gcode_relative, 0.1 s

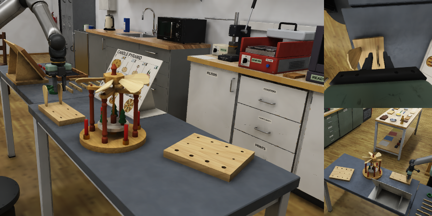R 380 -321 100, 0 0 -100, 100 4 0, 30. Base. Camera -87 -1744 494, 58 75 -31, 80 -60 5

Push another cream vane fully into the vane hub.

G91 G1 X0.0 Y0.0 Z0.0 A0.0 B0.0 C0.0 S0.1
